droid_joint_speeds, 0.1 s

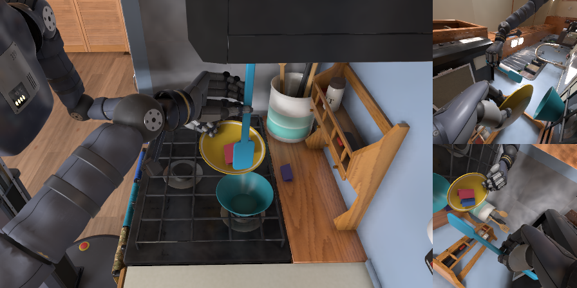R joints 70 55 -62 117 64 -32 -68, 605 -114 370, 97 15 -21, -18 97 -14, 2, tips 15 37 125, 20 55 125, 4 54 125, -12 52 121, -27 51 109. L joints 1 12 -10 105 104 -34 -107, 541 61 162, 78 -51 -37, -6 53 -84, 0, tips 17 -42 123, 21 -56 126, 5 -53 125, -12 -53 121, -27 -51 109. Torso joints 827. Camera 545 -605 711, 1 75 -66, 100 -2 0

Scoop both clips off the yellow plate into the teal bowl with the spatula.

[-0.32, -0.60, 0.17, 0.08, -1.32, -0.49, 0.97, 1.00, 0.000, 0.000, 0.000, 0.000, 0.000, 0.000, 0.000, 0.000, 0.000, 0.000, 0.000, 0.000, 0.000, 0.000, 0.000, 0.15, 0.05, -0.09, -0.19, 0.07, -0.02, -0.23, 1.00, 0.000, 0.000, 0.000, 0.000, 0.000, 0.000, 0.000, 0.000, 0.000, 0.000, 0.000, 0.000, 0.000, 0.000, 0.000, 0.002]
